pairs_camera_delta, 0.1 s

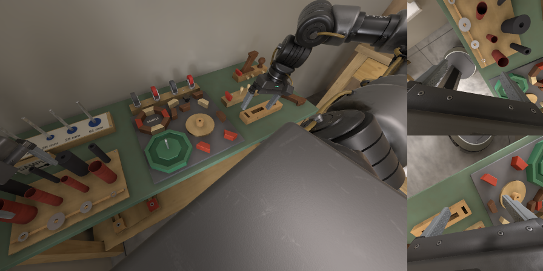R 206 -114 619, -26 62 74, -92 7 -38, 110. L -386 111 355, 0 58 82, 23 -80 56, 110. Camera 1464, 0 -58 -82

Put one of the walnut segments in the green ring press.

R: position x=-20 y=+13 z=+18 rotation rx=-2.5 ry=-1.4 rz=+1.4 | L: position x=+0 y=+0 z=+0
